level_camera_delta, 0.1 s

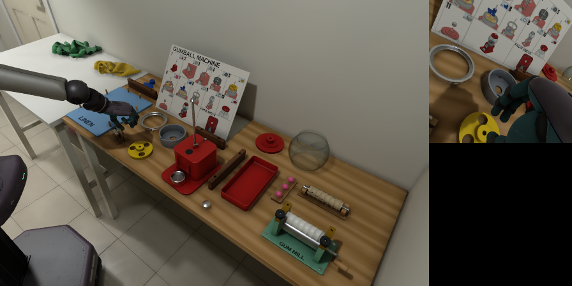R -331 695 870, 6 100 4, 84 -7 54, 20, tips 15 29 124, 24 64 125, 6 64 125, -10 40 66, -22 39 60. Base. Camera 823, 0 67 74, 100 0 0

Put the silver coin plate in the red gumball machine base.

R457507550498495502500t500500500i500500500m500500500r500500500l500500500 B500500500
